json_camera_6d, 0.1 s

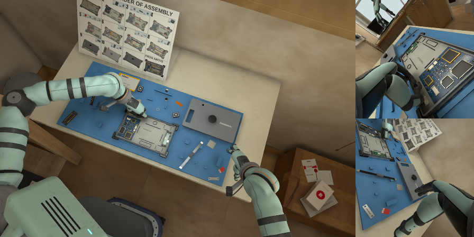R 189 156 883, -3 37 93, -15 -92 36, 81, tips 13 -10 103, 18 89 104, 3 90 105. L -160 -12 1056, -4 36 93, -93 -34 10, 3, tips 15 -28 91, 15 -49 92, 6 -38 53. Base. Camera 996, 3 -36 -93
{"right": {"position": [0.189, 0.156, 0.883], "rotation": [-0.988, 0.128, -0.084, -0.150, -0.920, 0.361], "gripper": 0.081, "thumb": [0.013, -0.010, 0.103], "index": [0.018, 0.089, 0.104], "middle": [0.003, 0.090, 0.105]}, "left": {"position": [-0.160, -0.012, 1.056], "rotation": [-0.355, 0.866, -0.352, -0.934, -0.343, 0.098], "gripper": 0.003, "thumb": [0.015, -0.028, 0.091], "index": [0.015, -0.049, 0.092], "middle": [0.006, -0.038, 0.053]}, "base": [0.000, 0.000, 0.000]}

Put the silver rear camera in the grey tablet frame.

{"right": {"position": [0.189, 0.155, 0.883], "rotation": [-0.988, 0.128, -0.084, -0.150, -0.920, 0.361], "gripper": 0.081, "thumb": [0.013, -0.010, 0.103], "index": [0.018, 0.089, 0.104], "middle": [0.003, 0.090, 0.105]}, "left": {"position": [-0.160, -0.012, 1.056], "rotation": [-0.355, 0.866, -0.352, -0.934, -0.343, 0.098], "gripper": 0.005, "thumb": [0.015, -0.027, 0.091], "index": [0.015, -0.050, 0.092], "middle": [0.006, -0.038, 0.053]}, "base": [0.000, 0.000, 0.000]}
